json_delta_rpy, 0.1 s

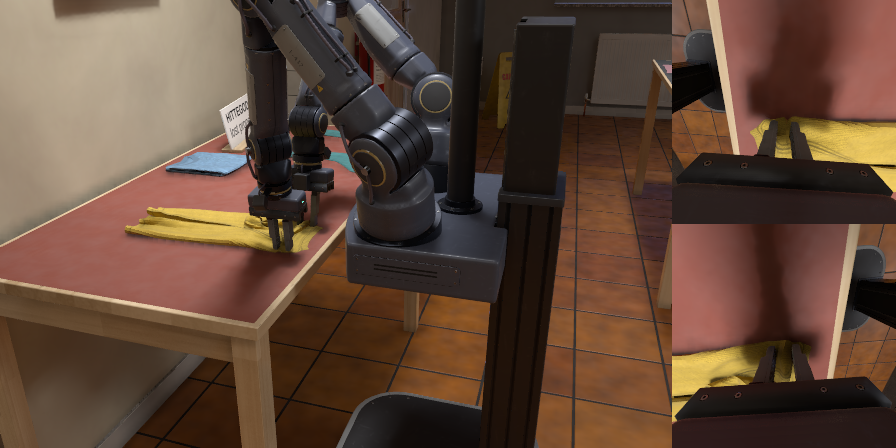R 322 -52 817, 0 14 -99, -100 0 0, 23. L 324 81 816, 0 -14 -99, 100 0 0, 18. Base. Camera -196 1183 1364, 31 -87 -38, -94 -33 -2

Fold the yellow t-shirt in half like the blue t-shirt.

{"right": {"position": {"x": 1.2, "y": 0.0, "z": 0.0}, "rotation": {"roll": -0.2, "pitch": 0.0, "yaw": 0.0}, "grip": 0.16}, "left": {"position": {"x": 0.9, "y": 0.0, "z": -0.4}, "grip": 0.10}}
